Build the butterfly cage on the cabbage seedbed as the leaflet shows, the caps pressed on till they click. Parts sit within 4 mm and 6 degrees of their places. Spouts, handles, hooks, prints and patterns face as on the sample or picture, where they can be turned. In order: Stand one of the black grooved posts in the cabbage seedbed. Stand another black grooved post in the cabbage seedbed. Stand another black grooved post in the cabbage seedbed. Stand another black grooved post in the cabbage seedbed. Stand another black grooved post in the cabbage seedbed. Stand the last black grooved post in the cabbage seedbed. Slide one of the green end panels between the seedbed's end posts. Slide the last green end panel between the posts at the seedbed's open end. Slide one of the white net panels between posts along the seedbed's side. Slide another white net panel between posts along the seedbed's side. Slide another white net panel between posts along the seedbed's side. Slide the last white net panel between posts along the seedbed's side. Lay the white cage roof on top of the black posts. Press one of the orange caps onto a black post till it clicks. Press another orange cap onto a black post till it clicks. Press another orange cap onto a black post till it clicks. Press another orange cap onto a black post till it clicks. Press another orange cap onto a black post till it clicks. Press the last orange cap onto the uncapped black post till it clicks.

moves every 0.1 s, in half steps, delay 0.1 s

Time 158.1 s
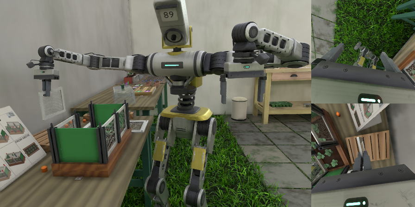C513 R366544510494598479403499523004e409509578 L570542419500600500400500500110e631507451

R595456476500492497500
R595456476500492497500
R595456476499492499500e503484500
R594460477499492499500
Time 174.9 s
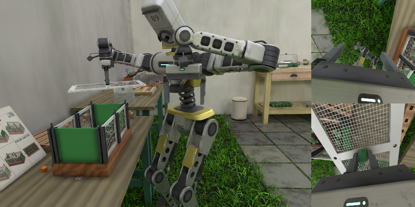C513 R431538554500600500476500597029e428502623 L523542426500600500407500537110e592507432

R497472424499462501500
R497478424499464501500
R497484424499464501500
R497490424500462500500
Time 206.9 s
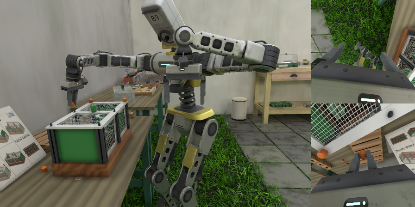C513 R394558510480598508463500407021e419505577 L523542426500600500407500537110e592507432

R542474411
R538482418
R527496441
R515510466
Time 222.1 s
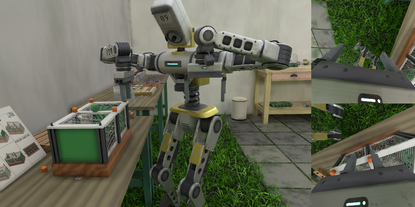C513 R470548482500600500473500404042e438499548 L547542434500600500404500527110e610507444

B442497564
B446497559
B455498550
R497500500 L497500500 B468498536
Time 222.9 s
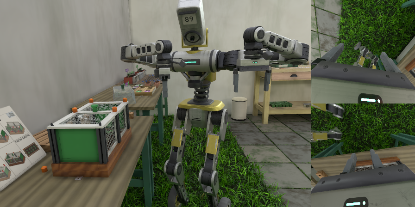C513 R510548490500600500496500400042e465499546 L596541462500600500400500504110e659507491

R500502497 L500502497 B543502540
B553503550
L503502497 B559503556
B561503559
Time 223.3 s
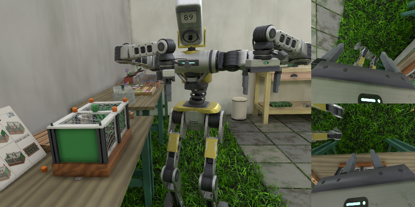C513 R512548469500600500507500400042e462499521 L600542450500600500400500493110e660507486

L501500501 B560503558
B555503553
R501500501 B547502545
B536501535
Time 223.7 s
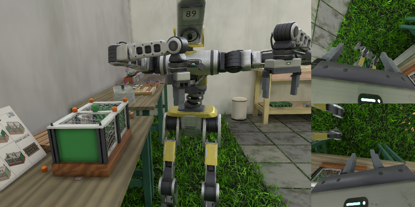C513 R521548436500600500525500403042e462499481 L612542434500600500403500475110e663507481

B523501522
L499498501 B509501509
R498498504
R497498503
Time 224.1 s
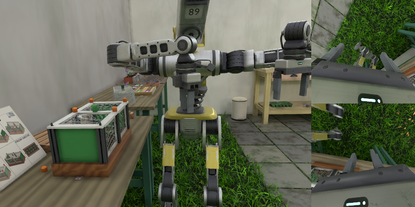C513 R526548427500600501531500405042e464499464 L616542429500600500405500469110e665507478

hold
hold
hold
hold
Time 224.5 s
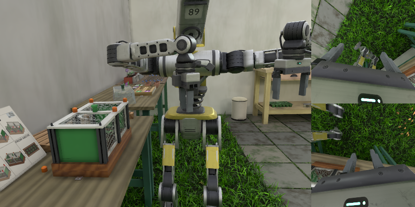C513 R525548427500600500530500405042e464499465 L616542430500600500405500470110e665507479

B501500499
B504500491
B511500477
L497500497 B520499461
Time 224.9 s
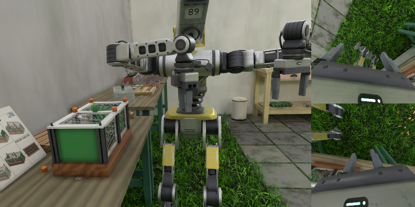C513 R524548427500600500529500404042e463499465 L615542429500600500404500470110e664507477

R497502497 B528499448
R496502498 B533498438
B535498431
L497500500 B537497427
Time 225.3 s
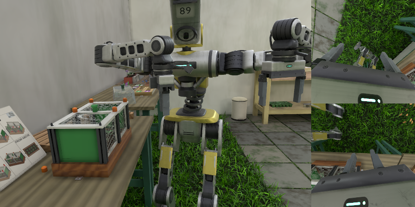C513 R502548420500600500513500401042e451499468 L592542406500600500401500487110e651507450

B536498428
B534498432
B530498440
B525498451
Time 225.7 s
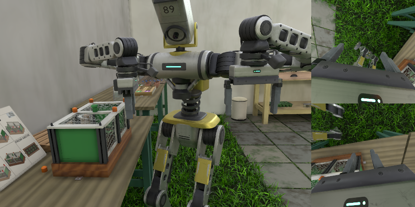C513 R475548417500600500492500400042e434499475 L560542385500600500400500508110e626507415

L501500501 B518499465
L504500502 B510500480
R503498500
R504498499 L504498502
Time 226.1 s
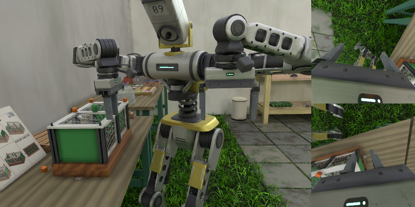C513 R463548418501600500483500401042e426499480 L544542378500600500401500517110e610507399

hold
R500500500 L500500500
hold
hold
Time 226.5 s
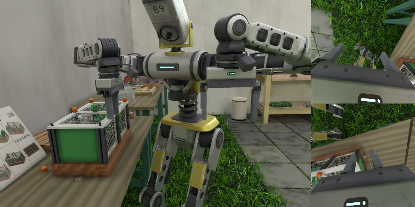C513 R463548418500600500483500401042e426499479 L545542378500600500401500517110e611507399

hold
R493498513
R481496529501502501500
R465494553501504501500
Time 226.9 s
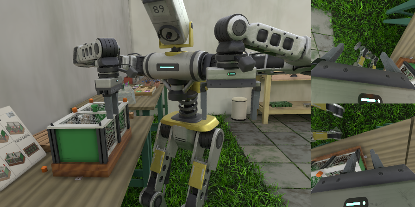C513 R462548419500600500483500401042e425499480 L545542378500600500401500517110e611507399

R451492571501506501500
R444490583503508503500
R439490590503508503500
R439490593503508503500
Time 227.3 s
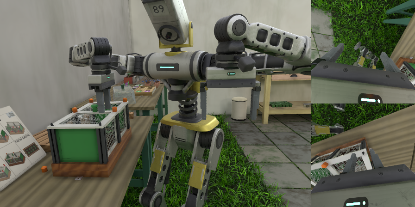C513 R452546435498600501478501402042e416499493 L545542378500600500401500517110e611507399

R439490593503508503500
R438490592503506503500
R438488592503506503500e480502601
R438488592504508504500e487502603
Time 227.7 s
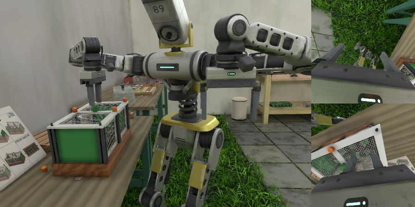C513 R438544454496600502473501404042e408500514 L545542378500600500401500517110e611507399

R439490593504508504500e496506603
R438494592503508503500
R438496592503508503500
R438500592503508503500
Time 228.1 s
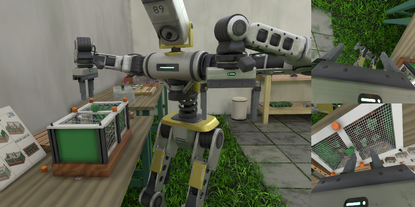C513 R425542474494600504467502405042e407501536 L545542378500600500401500517110e611508399

R438504592503508503500
R438510592504506504500
R438514592504506504500
R441520592503508503500
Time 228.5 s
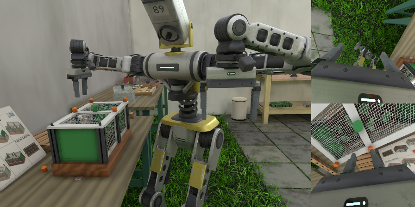C513 R412544494492599506463503407042e411507557 L545542378500600500401500517110e611507399

R439524590501508504500
R441530589501508504500
R441534586501508504500
R441538586503506503500
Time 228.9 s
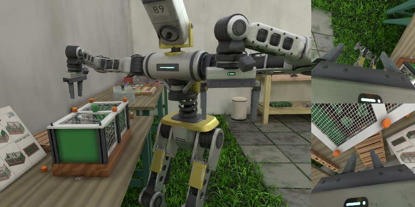C513 R399549513490599507457502410042e421514574 L545542378500600500401500517110e611507399

R442542585503506503500e545520545
R444548583501508504500e544518541
R445550582501508504500e540514534
R445552582501506504500e535506528
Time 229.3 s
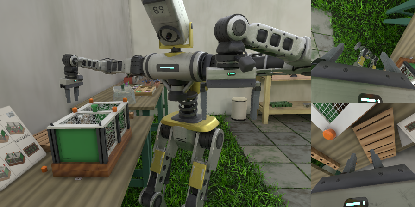C513 R387559531488599509452502412042e430517585 L545542378500600500401500517110e611508399

R445552579501506504500e528506521
R447554581503506506500e524508516
R445552579501506504500
R447552581501506504500
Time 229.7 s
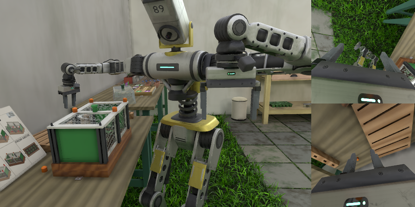C513 R375570548486598510449502414042e437519589 L545542378500600500401500517110e611507399

R445552579501506504500
R445552579501506504500e493500496
R445552579501506504500e485504490
R448554576501506504500e482504487
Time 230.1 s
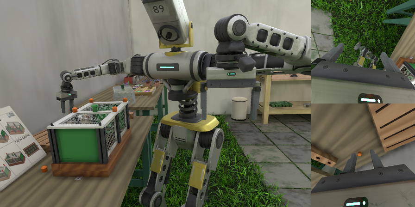C513 R363581565485598512445501417042e437519590 L545542378500600500401500517110e611507399

R450554569501506504500e477500481
R454556562501506504500
R460554551500506503500
R475544535500504503500
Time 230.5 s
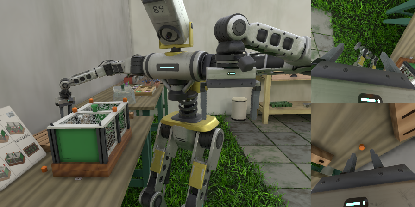C513 R353593580483598513441501419042e432519586 L545542378500600500401500517110e611507399

R485530517
R494516505
R497508500
hold
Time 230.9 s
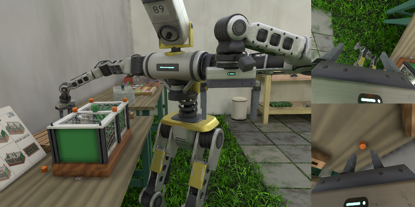C513 R351599584482597514440500420042e427518582 L545542378500600500401500517110e611507399

hold
hold
hold
R500510500
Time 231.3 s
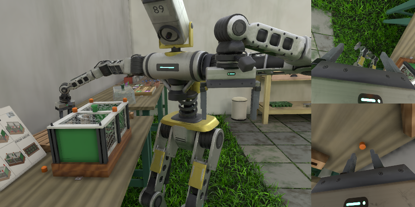C513 R351599584482597514440500420042e427518581 L545542378500600500401500517110e611507399

R500522500
R500538500
R500546500
R500542500
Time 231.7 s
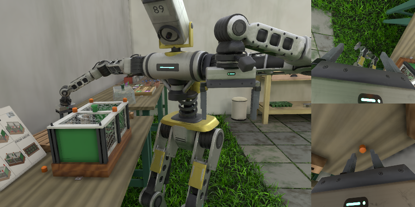C513 R351605584482597513440500420042e425518579 L545542378500600500401500517110e611507399

R499528499
R500514500
hold
hold
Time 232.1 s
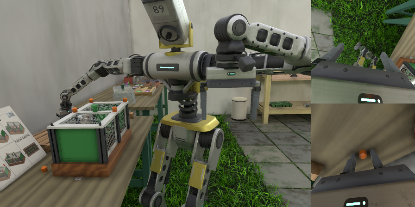C513 R351610584482597514440500420042e421518575 L545542378500600500401500517110e611507399

R500500500500500500460
R500500500500500500460
R500500500500500500460
hold
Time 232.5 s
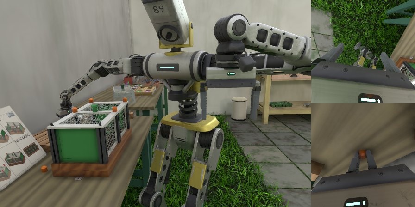C513 R351610584482597514440500420021e421518575 L545542378500600500401500517110e611507399

hold
hold
R500486500
R502468496e516492523
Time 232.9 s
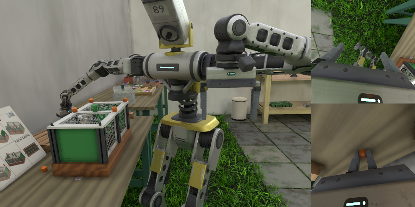C513 R351610584482597514440500420021e421518575 L545542378500600500401500517110e611507399

R508446479499498499500e530490535
R514430459e536490541
R522428436500498500500
R528438419501496501500
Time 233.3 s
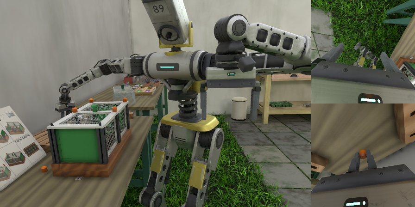C513 R352598578482598513441500419021e427517581 L545542378500600500401500517110e611507399

R530452406500494500500
R534462402
R534466399499496499500
R534466399500494500500
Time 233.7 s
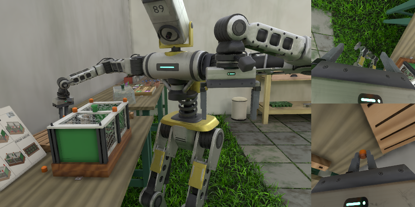C513 R359588558481597513444500417021e431515585 L545542378500600500401500517110e611507399

R534466399500494500500
R534468399499494499500
R534468399499494499500
R534468399500494500500
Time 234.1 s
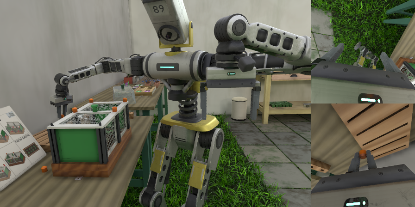C513 R367580537481597512447500415021e428515582 L545542378500600500401500517110e611507399

R534466399500494500500
R534466399
R534466399499496499500
R533468400500494500500
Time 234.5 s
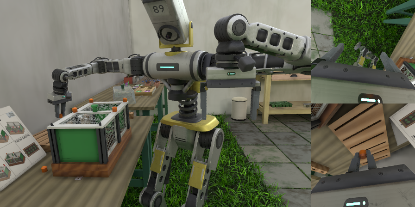C513 R374573515480597511450500413021e420515574 L545542378500600500401500517110e611507399

R531466399500494500500
R533466398500494500500e461486427 Le501500501
R534466399499494499500e467474421
R533466400500496500500
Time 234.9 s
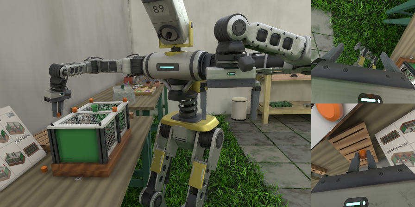C513 R381566493480597510454500411021e412513560 L545542378500600500401500517110e611507399

R534466402500496500500
R534468399500494500500
R534466399499494499500
R533466400500494500500
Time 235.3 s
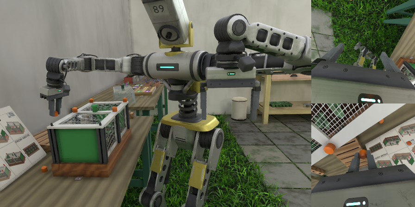C513 R389559472479597510457500409021e407509541 L545542378500600500401500517110e611507399

R533468400500494500500
R533472403
R531478408500496500500
R528488416499494501500
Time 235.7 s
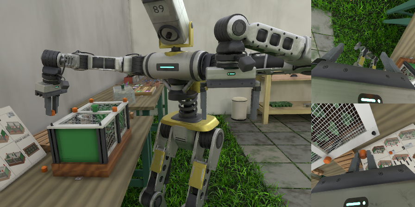C513 R396552451480597509460501408021e406505521 L545542378500600500401500517110e611507399

R519502441
R509512469
R503512489
R502508496
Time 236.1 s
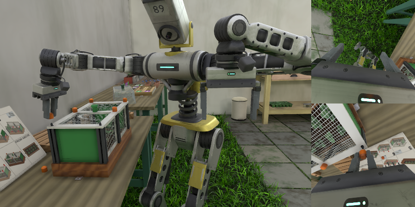C513 R399553441479597508462500407021e409504508 L545542378500600500401500517110e611507399

hold
hold
hold
R501508499
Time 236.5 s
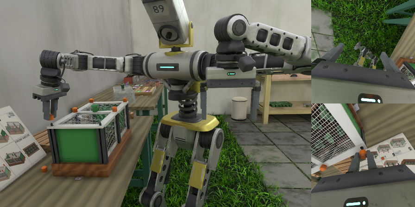C513 R399554440479597508462500407021e409505508 L545542378500600500401500517110e611507399

R503514500501498499500
R503518500e500502500
R500516500e500500503
R500518500
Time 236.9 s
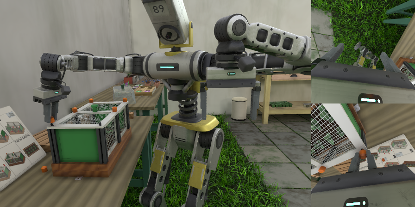C513 R400556440479597509463501407021e409506507 L545542378500600500401500517110e611507399

R500520500
R500524500
R500526500
R500532500
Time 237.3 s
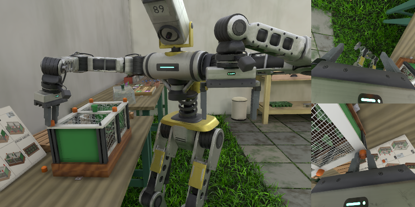C513 R400559440479597508463500407021e409507508 L545542378500600500401500517110e611507399

R499540501
R499540501
hold
hold
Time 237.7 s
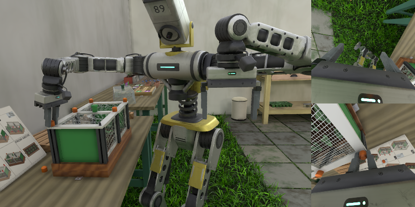C513 R400560440478597508463499407021e409507507 L545542379500600500401500517110e611507399

R501518501
R501506501502500496521
R500502500500500497500
R500500503
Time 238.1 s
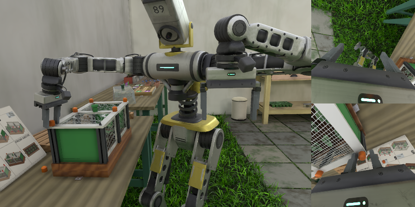C513 R400560440479597508463500407038e409507507 L545542378500600500401500517110e611508399

hold
hold
hold
R500484500
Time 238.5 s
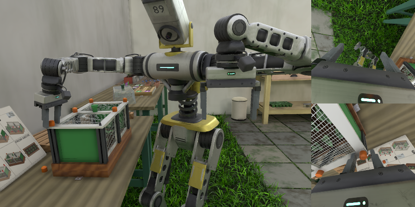C513 R400560440479597508463500407042e409507508 L545542378500600500401500517110e611507399

R500470500
R493458501495506494500
R486458505488512490500
R476470509483518485500
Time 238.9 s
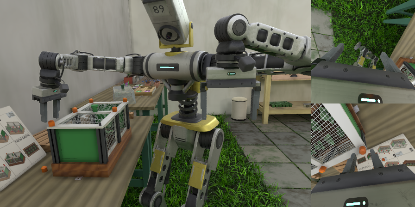C513 R399554440482598506460499408042e409505508 L545542378500600500401500517110e611507399

R471486510479522481500
R469498510478524477500
R469504510479524475500
R470506512482524475500
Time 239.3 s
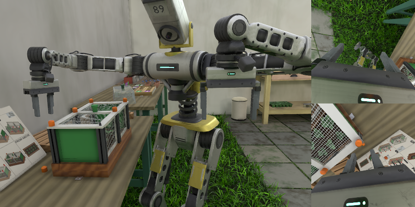C513 R394551442495600495448493415042e407506516 L545542378500600500401500517110e611507399

R471510510482524475500
R470526512482524475500
R471548510484524474500
R476572509488520478500
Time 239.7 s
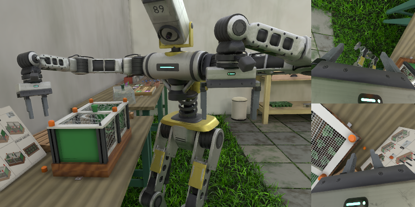C513 R386555445513597480430494429042e406510522 L545542378500600500401500517110e611507399

R481586507491514484500
R487590504493508490500
R491590503496506493500
R494588503497504494500
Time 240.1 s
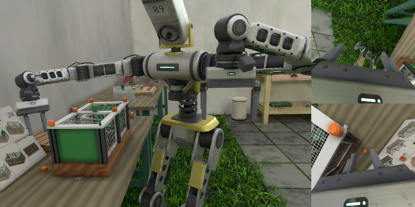C513 R383573446521594472423498436042e406519525 L545542378500600500401500517110e611507399

R496584501499504496500
R497580500
R500576500e505524487
R499560501
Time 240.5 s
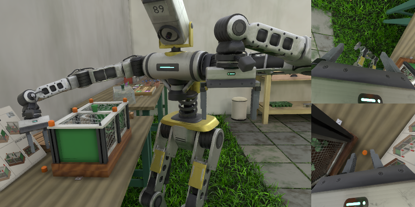C513 R382591446523593471422500438042e407527523 L545542378500600500401500517110e611507399

R497542500
R500522500499500499500
R500510500
hold
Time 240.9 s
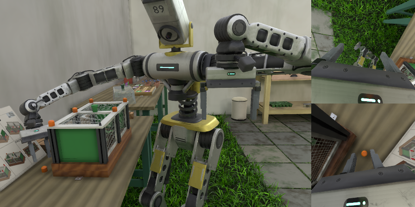C513 R382599446524592470422500437042e407530521 L545542378500600500401500517110e611507399

hold
hold
R500510500
R500522500501502501500
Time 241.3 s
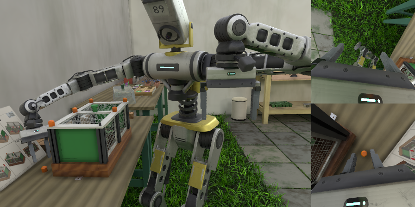C513 R382599446524592470422500437042e407530521 L545542378500600500401500517110e611507399

R501540499
R501548499
R500542500
R500530500
